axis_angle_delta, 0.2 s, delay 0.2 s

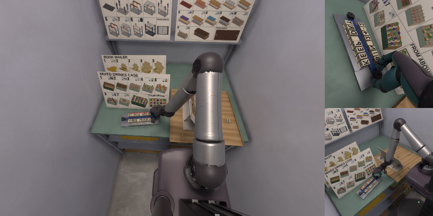R 443 232 44, 1 2 -100, 69 72 2, 32, tips 15 23 124, 24 70 125, 7 70 125, -10 40 66, -22 39 59. Base. Head 3 57. Camera 12 158 842, 54 3 -84, 5 -100 0

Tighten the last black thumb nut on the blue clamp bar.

position: 0.4 -0.5 0.0; rotation: 0.02 -0.01 1.00 46.6; gripper: 2.6; thumb: 0.0 0.4 0.0; index: 0.0 -0.5 0.0; middle: 0.0 -0.5 0.0; ring: 0.0 0.0 0.0; little: 0.0 0.0 0.0
base: 0.0 0.0 0.0
